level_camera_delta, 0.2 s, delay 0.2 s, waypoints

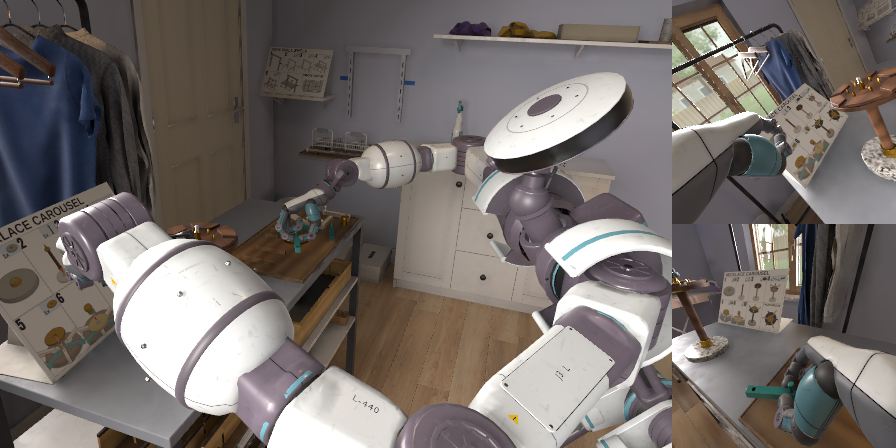R -90 568 1264, -3 83 -56, -100 -1 4, 1, tips 24 43 133, 28 71 136, 9 56 79. L -366 404 667, -24 94 24, 65 33 -68, 0, tips 45 -96 117, 40 -136 150, 7 -49 81. Base. Camera 1469, 1 37 93, 100 -4 0

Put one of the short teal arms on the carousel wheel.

R460440420504517501499t502512495i502487492m500500500 L500501500500500500500t500500500i500500500m500500500 B500500500
